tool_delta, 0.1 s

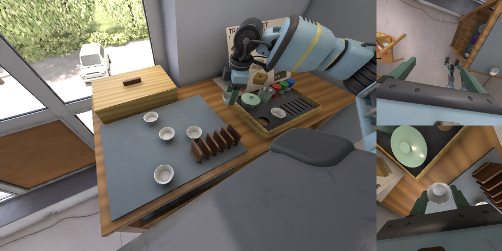R 166 341 426, 0 100 0, -6 0 -100, 56. L -488 153 9, 0 100 0, 87 0 50, 110. Base. Head -30 51. Camera 446, 0 78 63, 100 0 0

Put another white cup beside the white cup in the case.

R549516507499500500490 L500500500500500500500 B500500500
